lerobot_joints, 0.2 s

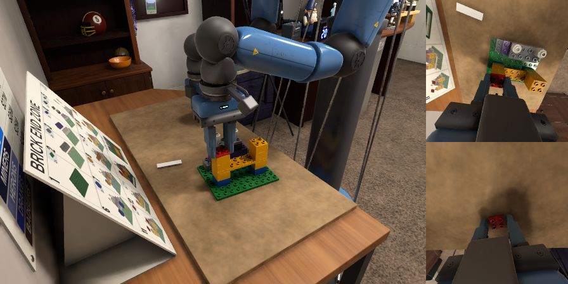R joints -15 -3 102 0 -99 6, 405 -128 27, 0 0 -100, 16 -99 0, 43. L joints -5 15 95 0 -110 -93, 522 180 114, 0 0 -100, -99 13 0, 31. Torso joints 740. Base. Camera 776 606 446, -41 -74 -54, -86 51 -4
{"right_j1.pos": -14.9, "right_j2.pos": -3.1, "right_j3.pos": 101.7, "right_j4.pos": 0.2, "right_j5.pos": -98.6, "right_j6.pos": 5.7, "right_grip.pos": 46, "left_j1.pos": -4.7, "left_j2.pos": 15.4, "left_j3.pos": 94.5, "left_j4.pos": -0.3, "left_j5.pos": -109.9, "left_j6.pos": -92.6, "left_grip.pos": 33, "t1.pos": 740.0, "forward.pos": 0.0, "left.pos": 0.0, "turn_left.pos": 0.0}

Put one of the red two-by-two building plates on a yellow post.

{"right_j1.pos": -14.9, "right_j2.pos": -3.2, "right_j3.pos": 101.4, "right_j4.pos": 0.2, "right_j5.pos": -98.2, "right_j6.pos": 5.8, "right_grip.pos": 46, "left_j1.pos": -4.7, "left_j2.pos": 15.5, "left_j3.pos": 94.5, "left_j4.pos": -0.2, "left_j5.pos": -110.0, "left_j6.pos": -92.7, "left_grip.pos": 0, "t1.pos": 740.3, "forward.pos": -0.2, "left.pos": 0.1, "turn_left.pos": 0.0}
